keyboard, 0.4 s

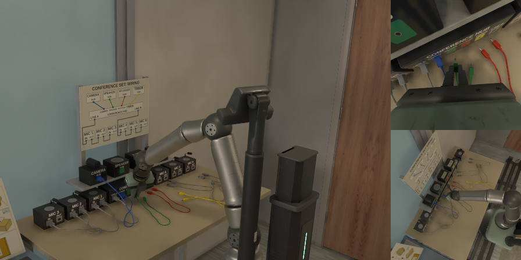R -226 773 1631, -24 87 44, 88 0 47, 10. Base. Camera 806, 1 28 96, 100 -4 0

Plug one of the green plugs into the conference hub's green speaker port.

> d3 r4 w9 q16 x10
